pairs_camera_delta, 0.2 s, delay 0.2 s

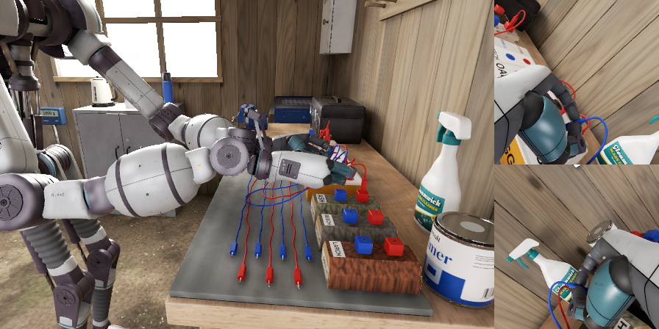R 212 10 659, 82 6 58, 54 28 -79, 0, tips 24 46 133, 27 71 136, 9 56 78. L 229 -21 807, 81 40 -43, -55 28 -78, 0, tips 25 -46 133, 29 -70 136, 9 -56 79. Base. Camera 377, 0 -94 -33

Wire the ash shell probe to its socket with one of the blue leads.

R: position x=+19 y=+12 z=+26 rotation rx=+2.3 ry=+1.4 rz=-2.6 thumb thumb_x=+1 thumb_y=+9 thumb_z=-4 index index_x=+2 index_y=-10 index_z=-6 middle middle_x=+0 middle_y=+0 middle_z=+1 | L: position x=+20 y=+25 z=-14 rotation rx=-2.0 ry=+0.5 rz=-2.8 thumb thumb_x=+4 thumb_y=-22 thumb_z=-13 index index_x=+3 index_y=+21 index_z=-15 middle middle_x=+0 middle_y=+0 middle_z=+0 | base forward=+0 left=+0 turn_left=+0.0
